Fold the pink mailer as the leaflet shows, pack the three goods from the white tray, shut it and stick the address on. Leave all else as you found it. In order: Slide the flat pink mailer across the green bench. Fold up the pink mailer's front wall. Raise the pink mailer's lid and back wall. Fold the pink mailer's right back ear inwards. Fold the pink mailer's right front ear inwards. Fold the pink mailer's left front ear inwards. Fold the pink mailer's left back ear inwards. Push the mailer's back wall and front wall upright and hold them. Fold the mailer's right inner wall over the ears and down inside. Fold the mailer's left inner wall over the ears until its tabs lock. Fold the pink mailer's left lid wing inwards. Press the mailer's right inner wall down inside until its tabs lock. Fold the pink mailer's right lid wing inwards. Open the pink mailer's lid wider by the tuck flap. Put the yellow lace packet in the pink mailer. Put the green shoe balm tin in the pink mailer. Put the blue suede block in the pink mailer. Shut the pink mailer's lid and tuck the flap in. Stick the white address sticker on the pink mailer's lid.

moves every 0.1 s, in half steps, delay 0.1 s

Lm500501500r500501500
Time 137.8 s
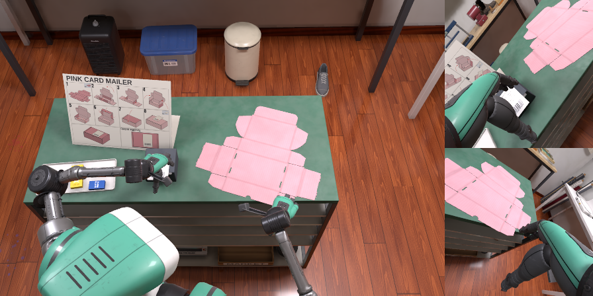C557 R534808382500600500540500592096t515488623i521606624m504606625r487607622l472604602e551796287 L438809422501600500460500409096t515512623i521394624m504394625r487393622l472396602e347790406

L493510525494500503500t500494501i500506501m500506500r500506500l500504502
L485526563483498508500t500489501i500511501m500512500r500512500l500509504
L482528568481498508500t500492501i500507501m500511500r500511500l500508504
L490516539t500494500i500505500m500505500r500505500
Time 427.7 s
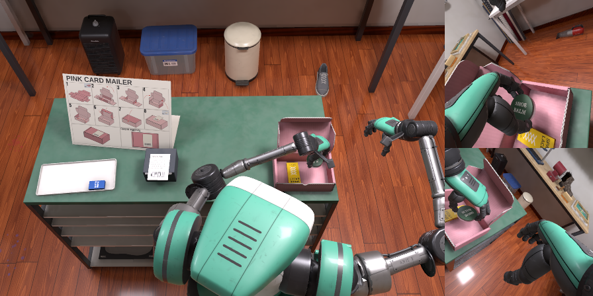C557 R621786439500600500460500592076t515501624i521592626m504592626r487593622l472594608e635760338 L577817442500600500428500431051t515491624i523426626m506424626r490458556l478458551e479793406

hold
hold
hold
L500530496
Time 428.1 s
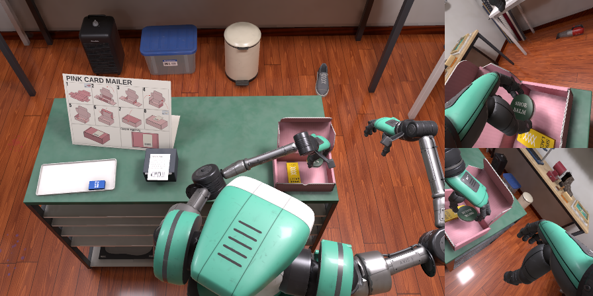C557 R621786439500600500460500592076t515501624i521592626m504592626r487593622l472594608e635760338 L577817443500600500428500431051t515491624i524426625m506424625r490457556l478458551e479793406

L501560492
L499572492
L498562496
L498560498
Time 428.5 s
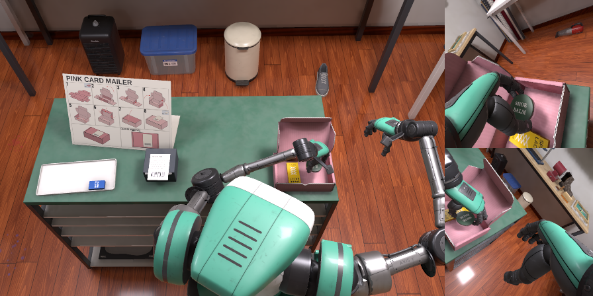C557 R621786439500600500460500592076t515501624i521592626m504592626r487593622l472594608e635760338 L577826442500600500428500431051t515491624i524426625m506424624r490457556l478458551e478797404

L500558498
L500546498
L500530500
L500524500
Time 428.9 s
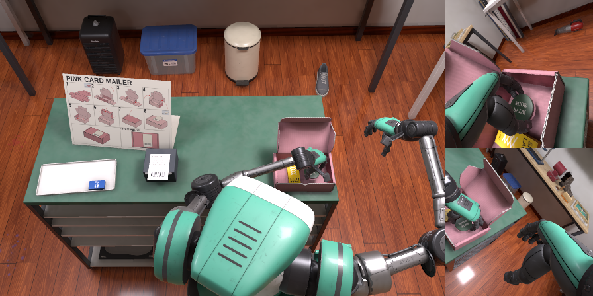C557 R621786439500600500460500592076t515501624i521592626m504592626r487593622l472594608e635760338 L577838441500600500428500431051t515491624i524426625m506424624r490457556l478458551e478802402

L498522500t500490500i499504499m500505499
L500514498t500497500i500501500m500502500
Lt500501500i500499500m500499500
Lt500501500i500498500m500499500
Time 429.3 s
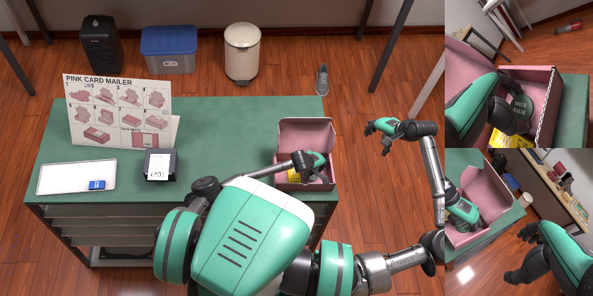C557 R621786439500600500460500592076t515501624i521592626m504592626r487593622l472594608e635760338 L577841441500600500428500431052t514492624i524426625m506424625r490457556l478458551e477803401

Lt500502500i500498500m500498500
Lt500502500i500497500m500498500
Lt500505500i500491500m500492500r500501501l500501501
Lt501504500i500485500m500492500r500501502
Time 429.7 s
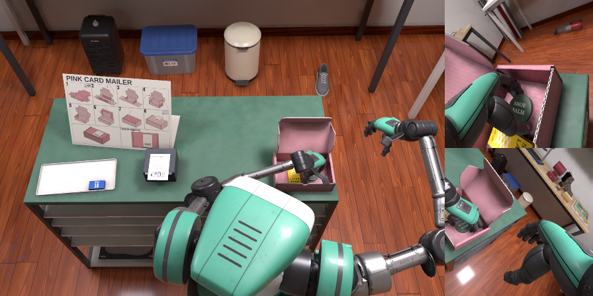C557 R621786439500600500460500592076t515501624i521592626m504592626r487593622l472594608e635760338 L577842441500600500428500431057t514495624i524425625m506421625r490457556l478458551e477803401

Lt501501500i500485500r500501505l501502505
Lt500497500i500488499r500501504l501501504
Lt500495500r500501506l501502504
Lt500497500i499498500m500500501r500501506l500501505
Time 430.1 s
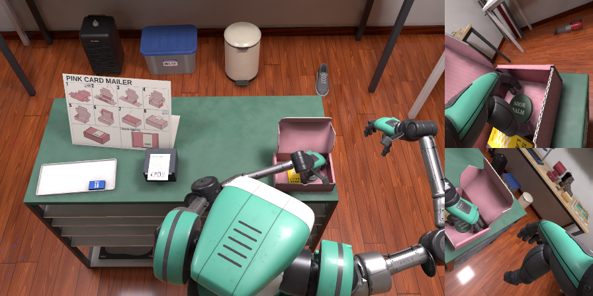C557 R621786439500600500460500592076t515501624i521592626m504592626r487593622l472594608e635760338 L577842441500600500428500431071t515497624i524408625m506414625r490459560l479460555e477803401

Lt500493500i499506501m500502500r500501504l500500503
Lt500489500i500510501m500504500r500500499l500499500
Lt500488500i500510501m500505500l501499497
Lt500492500i500506500m500502500r500500497
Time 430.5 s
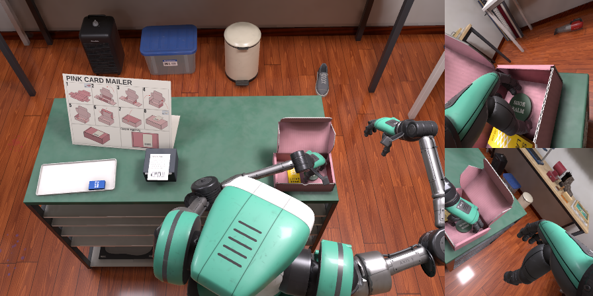C557 R621786439500600500460500592076t515501624i521592626m504592626r487593622l472594608e635760338 L577842441500600500428500431060t515490624i523413625m506416625r490460564l478461558e477803401

Lt500498500m500503500r500500497l501499498
Lt500503500i500501500m500502500r500499498
L498490500i500499500r500499500l500500501
L498470500r500500502l500501502e499486510
L500438502t500503500i500497500m500497500r500501503l500501503e500474516
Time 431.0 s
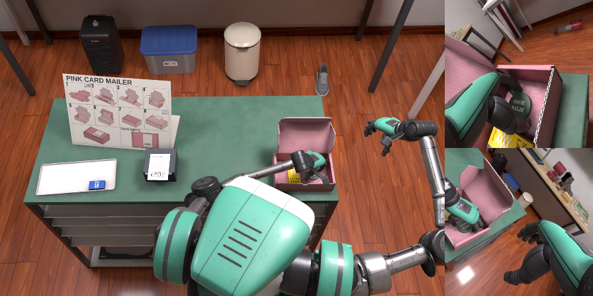C557 R621786439500600500460500592076t515501624i521592626m504592626r487593622l472594608e635760338 L577842441500600500428500431057t515489624i523417626m506418625r490459561l479460555e477803401

L502408500t500502500i500499500r500500503e506464519
L490398497t500503500i500498500m500495500r500500502l500500502e498464520
L471404491r500500502l500500502
L439430485
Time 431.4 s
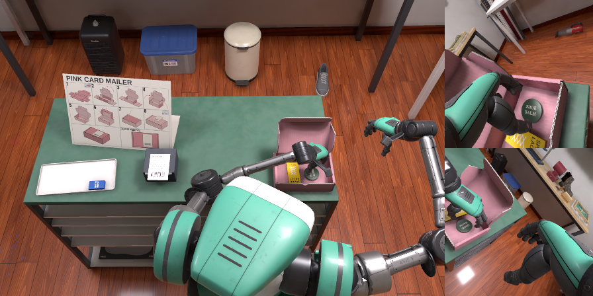C557 R621786439500600500460500592076t515501624i521592626m504592626r487593622l472594608e635760338 L577826441500600500428501431062t515492624i523415625m506415625r490459564l479461558e477797405

L412460476
L395486472498498500500
L389494469
L389494469498500502500
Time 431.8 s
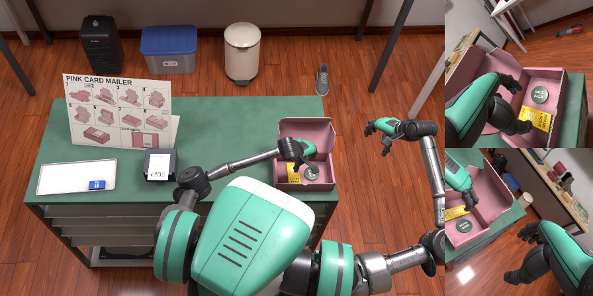C557 R621786439499600500460500592076t515501624i521592626m504592626r487593622l472594608e635760338 L561816437501600501428501430064t515493624i523414625m506413625r490460566l478461560e464798407

L389494469
L392494478496496500500t500505500i500494500m500495500
L398494492494486497500t500510500i500490500m500490500e410502480
L404492509493474495500i500491500
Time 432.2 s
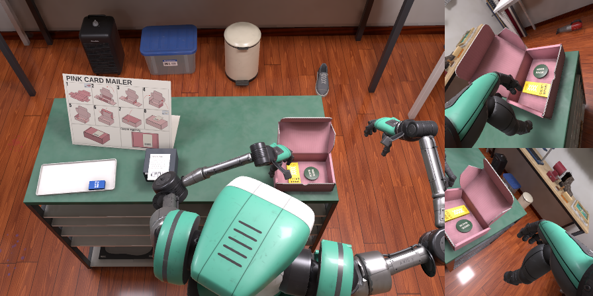C557 R621786439499600500460500592076t515501624i521592626m504592626r487593622l472594608e635760338 L539814432501600501429501430066t515494624i524413626m506412625r490460566l478461560e444802404

L409492522489466495500
L408494528489462493500
L408494530489462493500
L408492530491462493500
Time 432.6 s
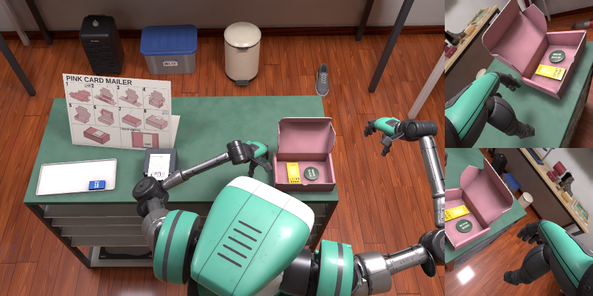C557 R621786439499600500460500592076t515501624i521592626m504592626r487593622l472594608e635760338 L520813435506600495446499416084t515503624i524404626m506404625r490460566l478461560e428802399

L408490528489462493500
L408492528489462493500
L408492528489462493500
L408492528491462493500
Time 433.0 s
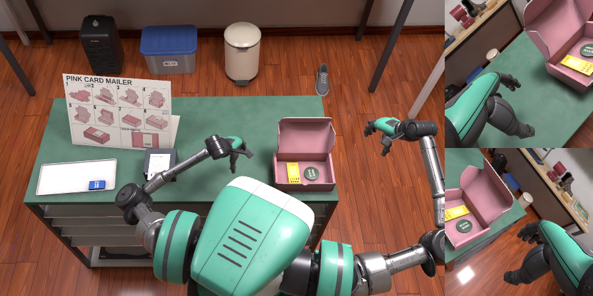C557 R621786439499600500460500592076t515501624i521592626m504592626r487593622l472594608e635760338 L502811441514599490470495405084t515503624i524404626m506403625r490460566l478461560e416800393

L408490530491462493500
L408492528491462491500
L408492528491460491500
L408492528491460493500e457468467
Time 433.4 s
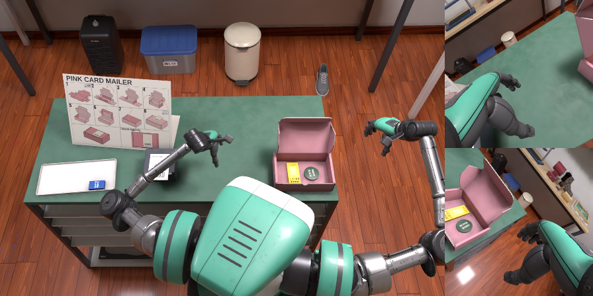C557 R621786439499600500460500592076t515501624i521592626m504592626r487593622l472594608e635760338 L483809447523597489495489401084t515503624i524404626m506403625r490460566l478461560e405796385

L408490528491462493500
L408492528491462493500
L409494524489462493500
L409494518491462495500
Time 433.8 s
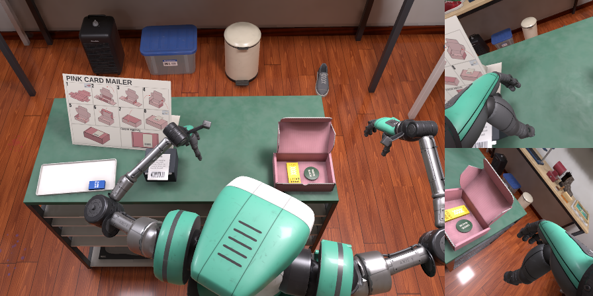C557 R621786439499600500460500592076t515501624i521592626m504592626r487593622l472594608e635760338 L465808453532594490522482404084t515503624i524404626m506403625r490460566l478461560e397790378

L409494508492462499500
L406498495493462505500
L406502481495462509500e465440452
L408502475496462514500e475466455
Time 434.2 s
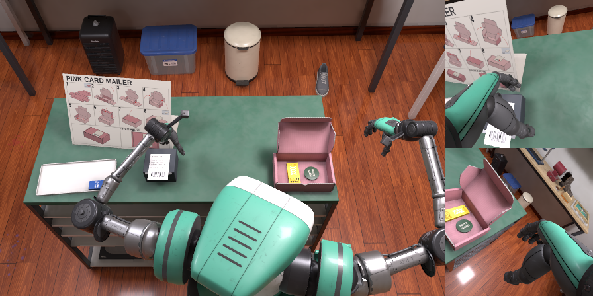C557 R621786439499600500460500592076t515501624i521592626m504592626r487593622l472594608e635760338 L446807455536593493546476415084t515503624i524404626m506403625r490460566l478461560e391782371

L411504472494464515500
L409504471494462513500
L407504471494462513500
L407504471494462515500
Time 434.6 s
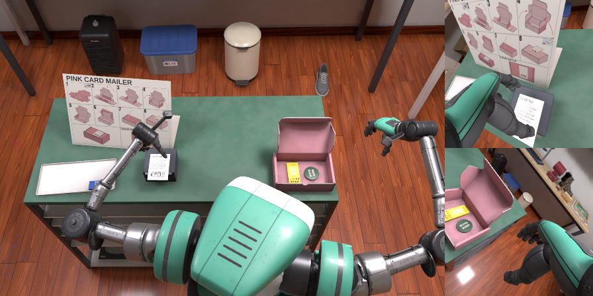C557 R621786439499600500460500592076t515501624i521592626m504592626r487593622l472594608e635760338 L427808450529596499569478431084t515503624i524404626m506403625r490460566l478461560e388782363

L407504471494462515500
L407506471494462515500
L407506471494462513500
L407506471494462513500
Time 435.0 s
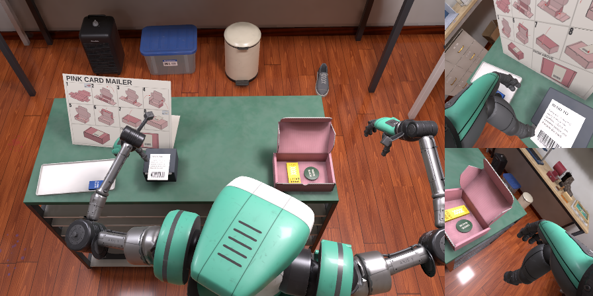C557 R621786439499600500460500592076t515501624i521592626m504592626r487593622l472594608e635760338 L408809444520598502586484452084t515503624i524404626m506403625r490460566l478461560e388789358

L407506471494460515500e498504484
L407506471494460515500e498498486
L406506473494462515500e497496490
L406506473494462513500e497498490
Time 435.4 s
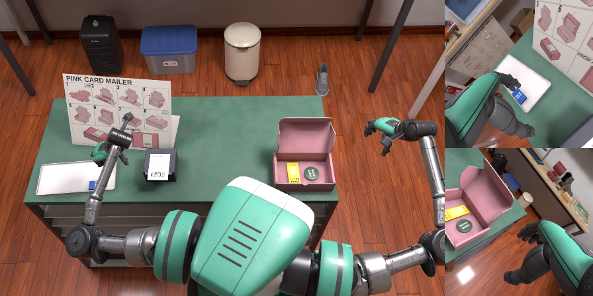C557 R621786439499600500460500592076t515501624i521592626m504592626r487593622l472594608e635760338 L388810439510599503597491478084t515503624i524404626m506403625r490460566l478461560e388790355

L406506473494462513500
L426504479495470511500
L461502488497484508500
hold
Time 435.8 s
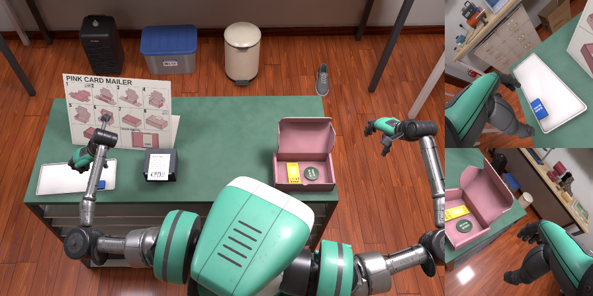C557 R621786439500600500460500592076t515501624i521592626m504592626r487593622l472594608e635760338 L370811434502600501600498503084t515503624i524404626m506403625r490460566l478461560e388789354

hold
hold
L500532500
L500564498
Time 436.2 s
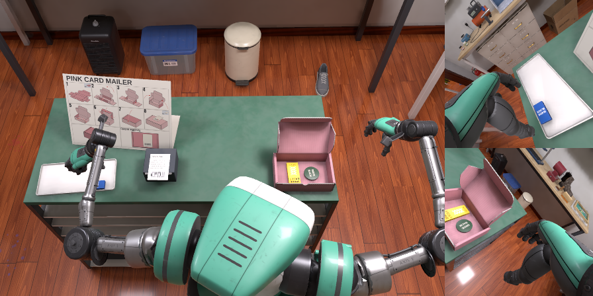C557 R621786439500600500460500592076t515501624i521592626m504592626r487593622l472594608e635760338 L369811433500600500600500505084t515503624i524404626m506403625r490460566l478461560e388790354

L502584498
L502580498e508522485
L502580498e506516487
L500576498e505514489
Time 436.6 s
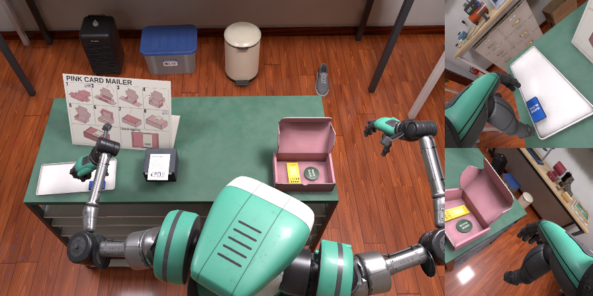C557 R621786439500600500460500592076t515501624i521592626m504592626r487593622l472594608e635760338 L369826433500600500600500505084t515503624i524404626m506403625r490460566l478461560e389794351

L500560498
L500540500
L500532500
L500528500
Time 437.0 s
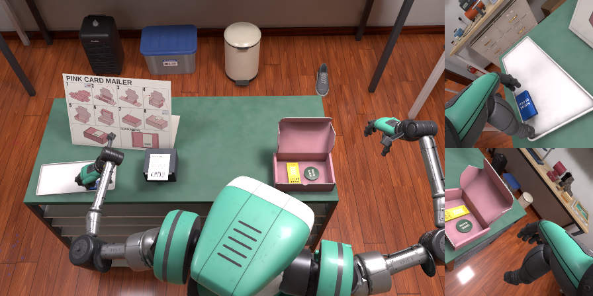C557 R621786439500600500460500592076t515501624i521592626m504592626r487593622l472594608e635760338 L369838433500600500600500506084t515503624i524404626m506403625r490460566l478461560e390797349

hold
L500506500
hold
hold
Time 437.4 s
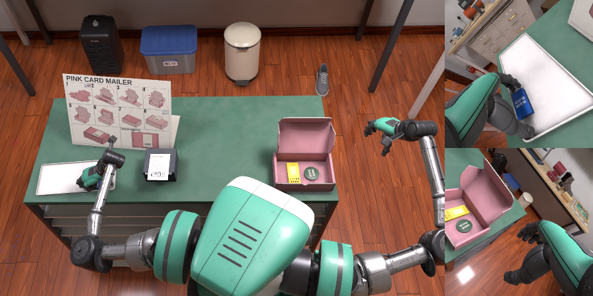C557 R621786439500600500460500592076t515501624i521592626m504592626r487593622l472594608e635760338 L369842433500600500600500506084t515503624i524404626m506403625r490460566l478461560e391798349

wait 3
L500498500
hold
hold
Lt500495500i500504500m500505500
hold
Lt500495500i500504500m500505500
Lt500495500i500504500m500505500
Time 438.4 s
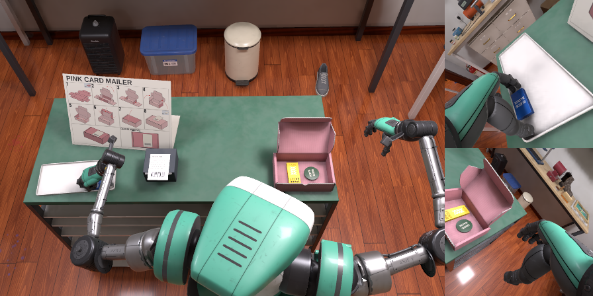C557 R621786439500600500460500592076t515501624i521592626m504592626r487593622l472594608e635760338 L369842433500600500600500506077t515499624i523407626m506407625r490460566l478461560e391798349

Lt500495500i500504500m500505500
Lt500495500i500504500m500505500
Lt500495500i500504500m500505500
Lt500496500i500504500m500505500
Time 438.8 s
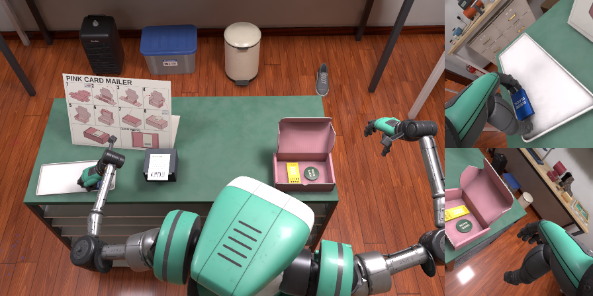C557 R621786439500600500460500592076t515501624i521592626m504592626r487593622l472594608e635760338 L369842433500600500600500506067t515494624i523411626m506413625r490460566l478461560e391798349

Lt500496500i500504500m500505500
Lt500496500i500504500m500505500
Lt500496500i500505500m500501500
Lt500501500m500499500
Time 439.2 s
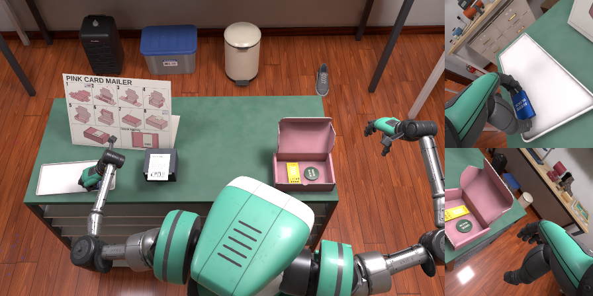C557 R621786439500600500460500592076t515501624i521592626m504592626r487593622l472594608e635760338 L369842433500600500600500506058t515490624i523416626m506418625r490460566l478461560e391798349

Lt500499500i501500500m500501500
Lt500494500i500502500m500504500r500500499l500500499
Lt501488499i500504499m500506499r500500497l501500497
Lt501487499i499505500
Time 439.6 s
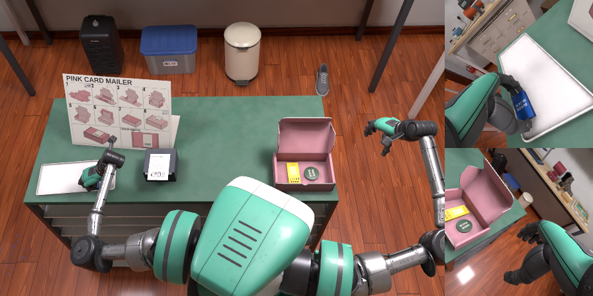C557 R621786439500600500460500592076t515501624i521592626m504592626r487593622l472594608e635760338 L369842433500600500600500506058t515490624i524417626m506418625r490460566l478461560e391798349

Lt501487499i499506500m500506499r500500497
Lm500507499r500500497l501500498
Ll500500498
Lr500500497l500500498
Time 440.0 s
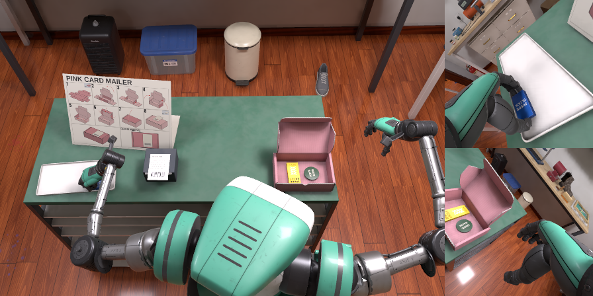C557 R621786439500600500460500592076t515501624i521592626m504592626r487593622l472594608e635760338 L369842433500600500600500506055t515489624i523418626m506418625r490460562l479461556e391798349

Lr500500497l500500498
hold
Lr500499498l500499498
L500496500
L500482500
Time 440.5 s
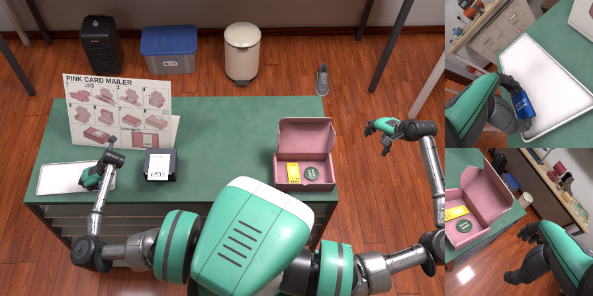C557 R621786439500600500460500592076t515501624i521592626m504592626r487593622l472594608e635760338 L369842433500600500600500506055t515489624i523418626m506419625r491460558l479460553e391798349

L500460500r499499498l500499499
L500428500
L500402500500498500500e488472513
L500386500r500498499l500499499e488468519
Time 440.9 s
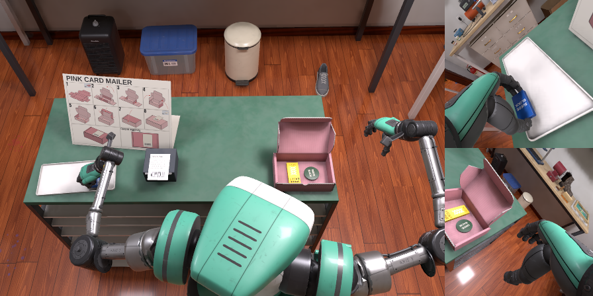C557 R621786439500600500460500592076t515501624i521592626m504592626r487593622l472594608e635760338 L369835433500600500600500505055t515489624i523418626m506419625r490458556l478459552e390797349

L504390500500502500500e488466519
L520418500500510498500
L542450503502520496500
L558478503505530494500
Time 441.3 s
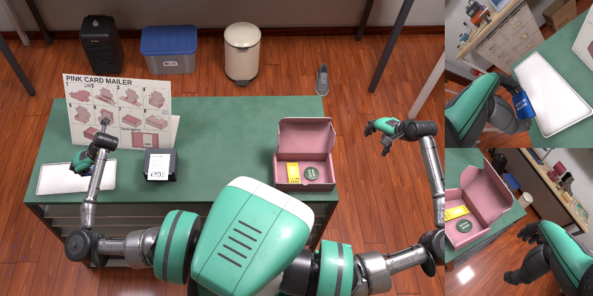C557 R621786439500600500460500592076t515501624i521592626m504592626r487593622l472594608e635760338 L371814433500600501600500503055t515489624i523418626m506419625r490457556l478458551e388791352

L566492502507536495500
L570500502507540493500
L572502502505540493500
L572502502505540493500e506516483
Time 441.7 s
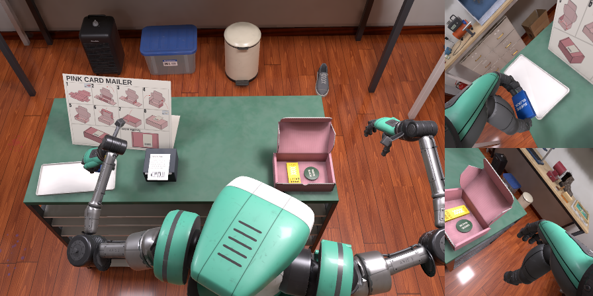C557 R621786439500600500460500592076t515501624i521592626m504592626r487593622l472594608e635760338 L384811434504600504598497480055t515489624i523418626m506419625r490457556l478458551e390795349

L572500502507540493500
L574500502507538493500
L574500502507538493500
L572500504507538493500
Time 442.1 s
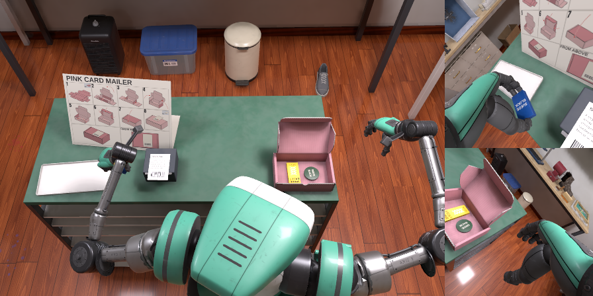C557 R621786439500600500460500592076t515501624i521592626m504592626r487593622l472594608e635760338 L399811434510599507588494453055t515489624i523418626m506419625r490457556l478458551e391799346

L572500504507540493500
L572500504507540493500
L572500502507540493500e505506493
L572500502507538493500
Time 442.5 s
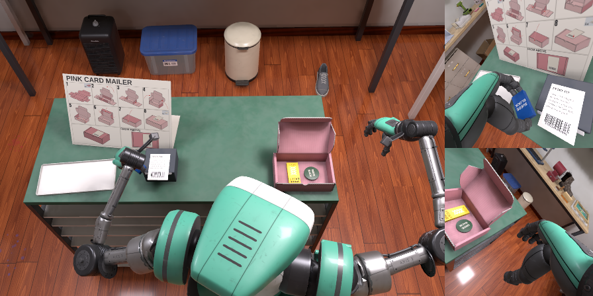C557 R621786439500600500460500592076t515501624i521592626m504592626r487593622l472594608e635760338 L414811435516598508572494431055t515489624i523418626m506419625r490457556l478458551e393802345

L572500502507538493500
L572500504507540493500
L572500504507540495500
L572500504507540495500
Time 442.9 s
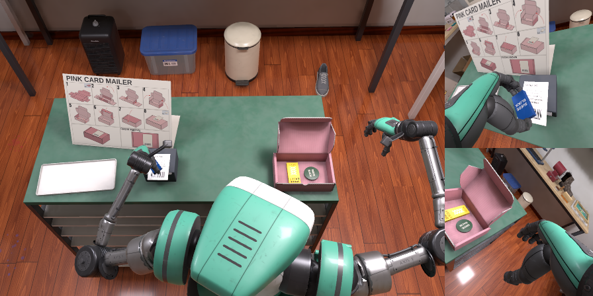C557 R621786439500600500460500592076t515501624i521592626m504592626r487593622l472594608e635760338 L429811436522597507550495414055t515489624i523418626m506419625r490457556l478458551e393803345

L572500502507538493500
L572500502507538493500
L572500502507538493500
L572502502506540497500e492484519
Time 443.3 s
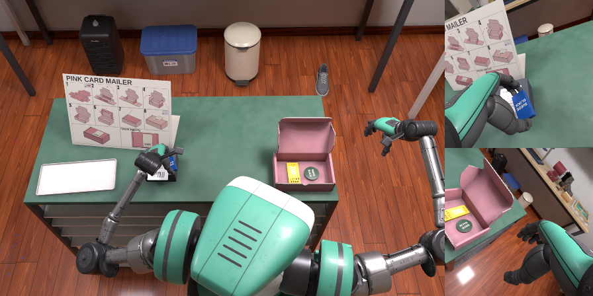C557 R621786439500600500460500592076t515501624i521592626m504592626r487593622l472594608e635760338 L444811436528596505525498403055t515489624i523418626m506419625r490457556l478458551e394803347

L572502500506540499500
L573502498506540503500
L573502496506538505500
L573502496505538507500
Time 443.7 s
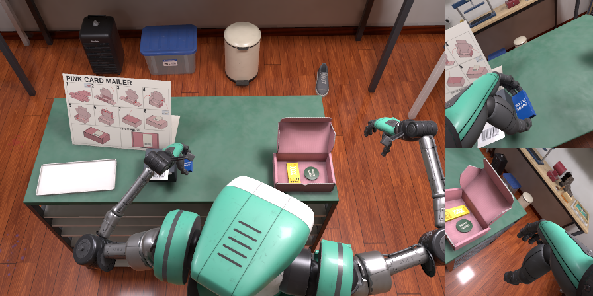C557 R621786439500600500460500592076t515501624i521592626m504592626r487593622l472594608e635760338 L459812436529596501497502400055t515489624i523418626m506419625r490457556l478458551e392799352

L573502494505538507500t499488499
L573502494505540507500
L571502496506538505500
L571502498506538505500
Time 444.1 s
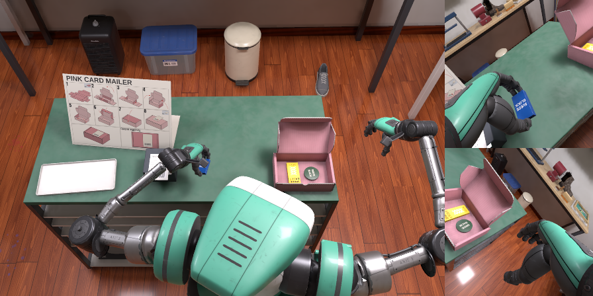C557 R621786439500600500460500592076t515501624i521592626m504592626r487593622l472594608e635760338 L474812435523597497469505405055t514489624i523418626m506419625r490457556l478458551e390789363

L573502498506538505500
L575502498505538507500
L575502496505538507500
L575500494505540507500t501488499
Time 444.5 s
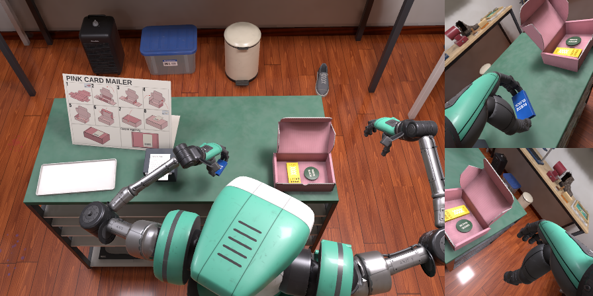C557 R621786439500600500460500592076t515501624i521592626m504592626r487593622l472594608e635760338 L488813434518598495445506417055t514489624i523418626m506419625r490457556l478458551e396793375

L575500494505540507500
L575500494505538507500
L575502494505538507500
L575502494507538505500
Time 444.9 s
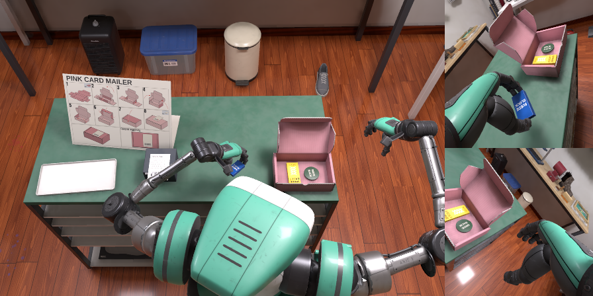C557 R621786439500600500460500592076t515501624i521592626m504592626r487593622l472594608e635760338 L504813433511599495424505436055t514489624i523418626m506419625r490457556l478458551e410801386

L575502494507538505500
L573502494505538507500
L573500494505540507500
L573500496505540507500
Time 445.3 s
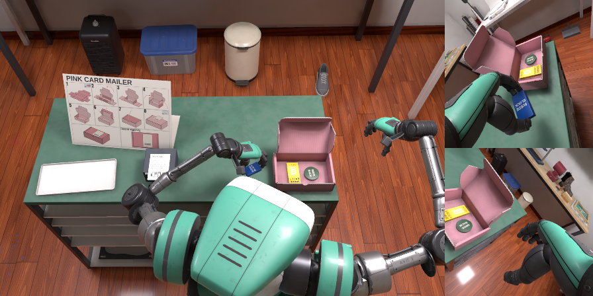C557 R621786439500600500460500592076t515501624i521592626m504592626r487593622l472594608e635760338 L519814432505600497409504459055t514489624i523418626m506419625r490457556l478458551e424803396

L573502496506538505500t502488499
L578502501506530505500
L586500508504524502500
L599498517502518500500
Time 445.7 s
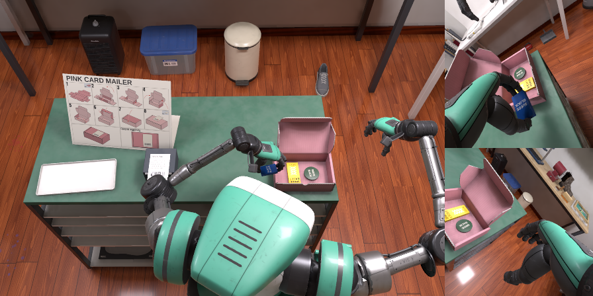C557 R621786439500600500460500592076t515501624i521592626m504592626r487593622l472594608e635760338 L534814432501600499401500484055t515489624i523418626m506419625r490457556l478458551e439802403

L606498522500512500500
L610496525500510500500
L610496527502510498500
L610496527502510498500
